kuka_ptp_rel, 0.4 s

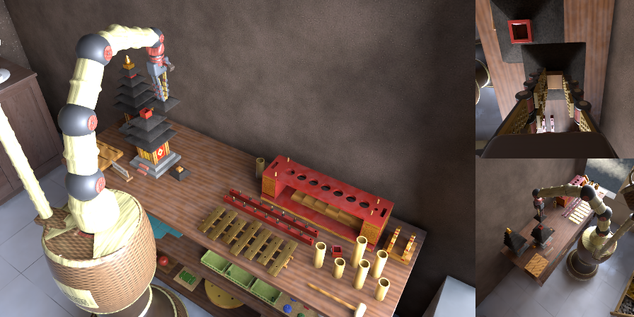R joints -6 16 21 77 0 65 -71, 662 61 410, 1 -1 -100, 98 -22 1, 25. Torso joints 244. Base. Camera -657 -854 1422, 68 29 -67, 37 -93 -2

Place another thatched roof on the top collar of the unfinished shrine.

PTP_REL {A1 -6.11, A2 -3.44, A3 -0.65, A4 1.94, A5 -0.01, A6 2.20, A7 6.11}
GRIP(17.0)
